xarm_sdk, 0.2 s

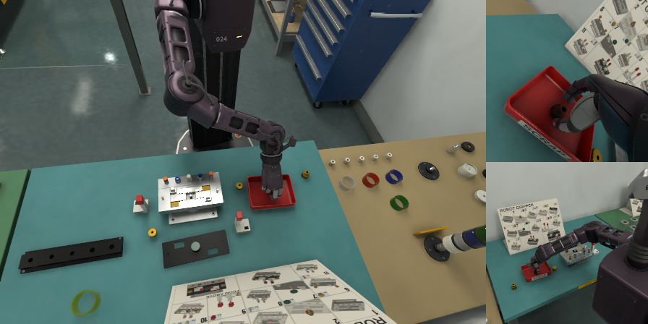R 582 -7 35, 0 0 -100, 98 -19 0, 37, tips 13 14 104, 19 64 105, 6 64 105, -9 34 54, -18 33 48. Base. Camera 831 -291 749, -45 28 -85, 37 92 10
arm.set_servo_cartesian([581.7, -7.2, 34.6, 180.0, -0.1, 79.1])
arm.set_gripper_position(393)
arm.move_thumb(12.8, 14.4, 104.4)
arm.move_index(19.5, 64.5, 105.2)
arm.move_middle(5.6, 64.1, 104.8)
arm.move_ring(-8.6, 34.3, 53.7)
arm.move_little(-18.0, 32.9, 47.7)
base.move(0.0, 0.0, 0.0)

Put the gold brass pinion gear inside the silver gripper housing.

arm.set_servo_cartesian([581.2, -6.7, 41.9, 180.0, -0.1, 79.1])
arm.set_gripper_position(389)
arm.move_thumb(13.0, 14.5, 104.4)
arm.move_index(19.4, 64.5, 105.2)
arm.move_middle(5.6, 64.0, 104.8)
arm.move_ring(-8.6, 34.5, 55.1)
arm.move_little(-17.4, 32.8, 48.4)
base.move(-0.1, 0.0, 0.0)
